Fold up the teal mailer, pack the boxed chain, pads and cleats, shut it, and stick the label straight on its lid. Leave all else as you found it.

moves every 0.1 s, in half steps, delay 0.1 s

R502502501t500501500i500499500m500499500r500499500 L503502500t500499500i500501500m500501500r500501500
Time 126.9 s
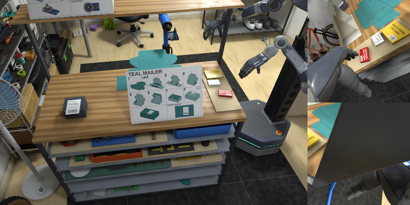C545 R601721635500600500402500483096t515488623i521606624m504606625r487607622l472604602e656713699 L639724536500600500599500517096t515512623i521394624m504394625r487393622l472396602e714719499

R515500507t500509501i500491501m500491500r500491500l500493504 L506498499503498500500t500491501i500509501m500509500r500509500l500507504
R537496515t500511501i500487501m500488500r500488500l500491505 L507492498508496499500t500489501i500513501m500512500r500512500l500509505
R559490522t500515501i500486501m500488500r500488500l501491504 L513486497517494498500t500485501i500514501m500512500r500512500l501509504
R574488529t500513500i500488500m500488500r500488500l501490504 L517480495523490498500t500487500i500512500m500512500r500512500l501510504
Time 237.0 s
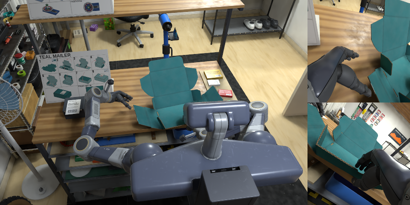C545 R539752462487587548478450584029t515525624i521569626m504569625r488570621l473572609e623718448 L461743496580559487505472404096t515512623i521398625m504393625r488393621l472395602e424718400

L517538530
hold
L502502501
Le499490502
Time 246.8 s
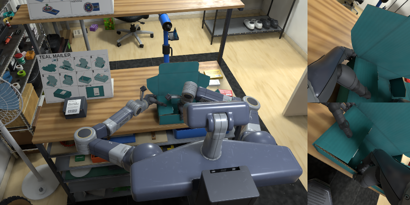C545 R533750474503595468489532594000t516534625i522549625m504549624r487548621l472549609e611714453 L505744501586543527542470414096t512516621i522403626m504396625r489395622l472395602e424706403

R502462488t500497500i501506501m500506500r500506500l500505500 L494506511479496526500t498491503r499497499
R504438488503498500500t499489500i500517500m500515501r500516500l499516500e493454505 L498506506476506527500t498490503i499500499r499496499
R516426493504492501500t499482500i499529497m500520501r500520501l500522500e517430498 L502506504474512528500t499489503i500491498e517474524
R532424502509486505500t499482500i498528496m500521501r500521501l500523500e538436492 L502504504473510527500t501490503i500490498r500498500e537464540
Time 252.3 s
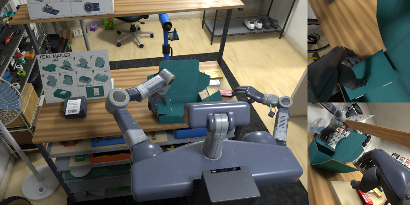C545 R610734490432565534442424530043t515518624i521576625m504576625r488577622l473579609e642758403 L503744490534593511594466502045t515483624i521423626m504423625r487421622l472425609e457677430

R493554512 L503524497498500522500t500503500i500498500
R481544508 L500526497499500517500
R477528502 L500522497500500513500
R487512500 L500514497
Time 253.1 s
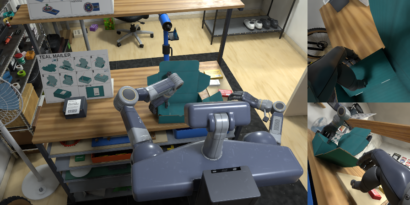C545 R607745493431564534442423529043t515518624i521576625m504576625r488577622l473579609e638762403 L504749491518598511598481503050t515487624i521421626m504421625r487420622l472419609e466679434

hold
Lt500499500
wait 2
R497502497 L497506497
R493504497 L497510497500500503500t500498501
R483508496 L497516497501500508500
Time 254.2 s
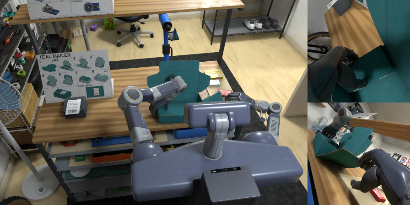C545 R603747493431564534442423529043t515518624i521576625m504576625r488577622l473579609e636763403 L504753491508599510600492503050t515486625i521421626m504421625r487420622l472419609e470680436

Lt500498499
hold
hold
hold
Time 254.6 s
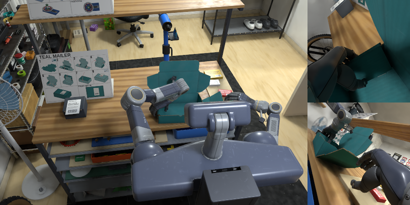C545 R603747492431564534442423529043t515518624i521576625m504576625r488577622l473579609e635764403 L503754490503599510600497503049t515486624i521421626m504421625r487420622l472419609e473682437

hold
L499506502502500504500t500499500i500505500m500505500r500505500l500504500
L502508504501500508500t500500501
L500508503499500507500i500506500m500505500r500505500l500504500
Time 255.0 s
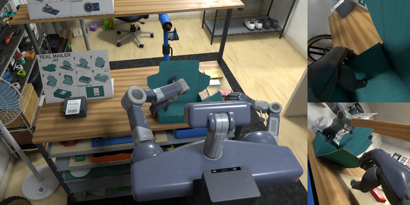C545 R603747492431564534442423529043t515518624i521576625m504576625r488577622l473579609e635764403 L503755491501599511600499503047t515486624i521424626m504423625r487423622l472421609e474682438

L497506500499500504500i500506500m500505500r500505500l500505500
L494506498499500504500t500499500i500506500m500505500r500505500
L494508498501500506500i500506500m500505500r500505500l500505500
L494508498i500506500m500505500r500505500l500505500
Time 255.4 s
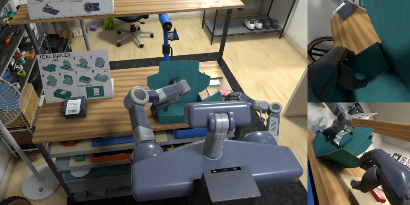C545 R603747492431564534442423529043t515518624i521576625m504576625r488577622l473579609e635764403 L503756491496599510600503503040t515487625i521432626m504430625r487430622l472427609e477684439

L494506498i500506500m500505500r500505500l500505500
L494504498501500496500i500501500m500505500r500505500l500505500
L493502497500500490500m500505500r500505500l500505500
L491502498500500487500t500497500i500502499m499500500r500506500l500506500
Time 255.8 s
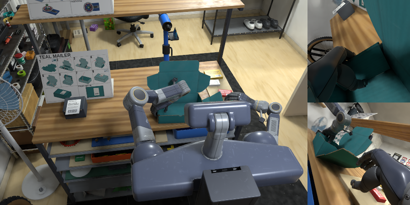C545 R603747492431564534442423529043t515518624i521576625m504576625r488577622l473579609e635764403 L502756491499599511600500503037t515488625i521435626m504436625r487436622l472433609e474683438

L491500498500500484500t501483498i500509498m500502499r500506500l501506500e475488490
L491500498501500483500t502469493i499515495m500504497r500503499e472486487
L491498498502500481500t503463489i499518493m500508496r501506498
L495498496501500483500t502474492i499516494r501508497l500501500
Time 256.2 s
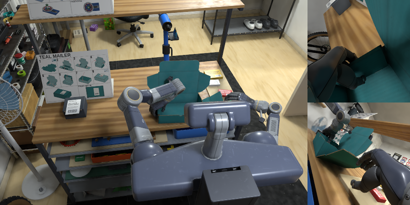C545 R603747492431564534442423529043t515518624i521576625m504576625r488577622l473579609e635764403 L501756491512599511599488503015t515471622i520442624m504440623r488440621l473439609e467682436

L497498497501500486500t502477492i499520492m500508498r500505498l500504500
L497498497501500486500i499520493m501507499r500503499l500505500
L496498499500500487500t503481493i501519493m501506500r500501500l500506500
L498502499499500504500t504478492i501519493m500506500r500500501l500506500
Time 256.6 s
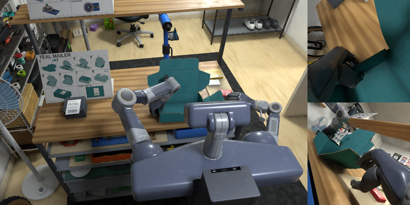C545 R603747492431564534442423529043t515518624i521576625m504576625r488577622l473579609e635764403 L501755491521597512598479503005t515467622i522448623m504446622r488445620l473443609e463682434

L503508497499500523500t502475490m500507498l500506500
L507508498499500533500t503472489i498519492m500509497r500502499l501506499
L506508499498500537500i499520491r500502500l501503499e567500519
L504508498498500537500
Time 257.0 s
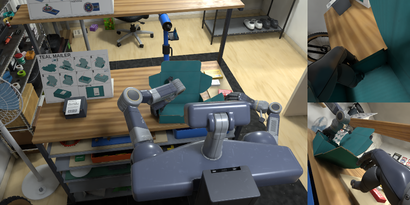C545 R603747492431564534442423529043t515518624i521576625m504576625r488577622l473579609e635764403 L501756491504599510600496503004t515468623i520450625m504448624r488446620l472448610e469683437

L504510498499500536500
L501514498498500537500t503472489i498521490m501509496r500502500l502503499
L501516498498500537500
L501516498498500532500
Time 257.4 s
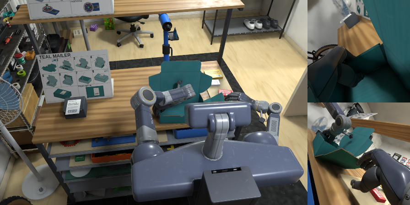C545 R603747492431564534442423529043t515518624i521576625m504576625r488577622l473579609e635764403 L502756491473596511596527502003t515468623i521450625m505449624r488447621l472446610e487687441

L500518497498498524500
L500518497499498517500i499518491m500508495r500502499
Lt503469487i499518491m500506496
hold
